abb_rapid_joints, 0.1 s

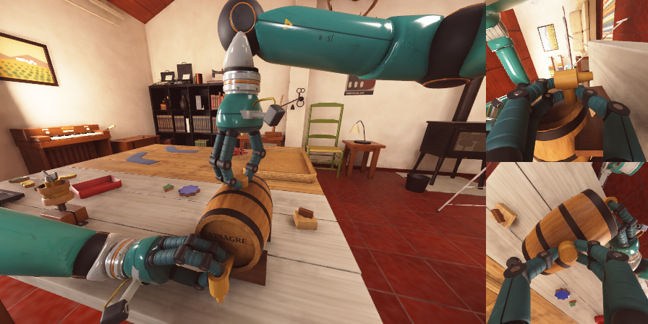R joints 88 52 -59 107 -96 96 138, 462 -116 178, 1 1 -100, -41 91 1, 21, tips 0 -19 144, 12 18 145, -12 19 145. L joints 83 28 -113 58 -156 -79 -155, 381 -52 71, -48 -87 8, 15 -17 -97, 17, tips 0 20 145, 12 -18 147, -12 -10 147. Torso joints 435. Base. Camera 190 -29 298, 91 -30 -29, -32 -95 0
T_ROB_R: MoveAbsJ [88.0,52.2,-59.1,107.4,-96.0,96.2,138.3], vmax, fine, tool0;
T_ROB_R: g_MoveTo 21.1;
T_ROB_R: Set_thumb [0.0,-19.4,144.2];
T_ROB_R: Set_index [11.5,18.1,145.1];
T_ROB_R: Set_middle [-11.5,19.3,145.4];
T_ROB_L: MoveAbsJ [83.0,28.1,-113.3,57.5,-155.6,-79.1,-155.0], vmax, fine, tool0;
T_ROB_L: g_MoveTo 16.6;
T_ROB_L: Set_thumb [0.0,19.9,144.7];
T_ROB_L: Set_index [11.5,-17.6,146.5];
T_ROB_L: Set_middle [-11.5,-10.2,146.7];
Set_torso [435.4];
Set_base [0.0,0.0,0.0];

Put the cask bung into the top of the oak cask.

T_ROB_R: MoveAbsJ [88.2,52.4,-59.1,107.6,-96.0,96.2,138.4], vmax, fine, tool0;
T_ROB_R: g_MoveTo 6.3;
T_ROB_R: Set_thumb [0.0,11.5,128.4];
T_ROB_R: Set_index [11.5,-4.5,135.7];
T_ROB_R: Set_middle [-11.5,-4.9,136.1];
T_ROB_L: MoveAbsJ [83.1,29.2,-113.1,59.4,-155.4,-77.8,-155.7], vmax, fine, tool0;
T_ROB_L: g_MoveTo 1.6;
T_ROB_L: Set_thumb [0.0,-11.1,127.7];
T_ROB_L: Set_index [11.5,7.6,134.5];
T_ROB_L: Set_middle [-11.5,15.8,132.7];
Set_base [0.3,0.1,0.0];
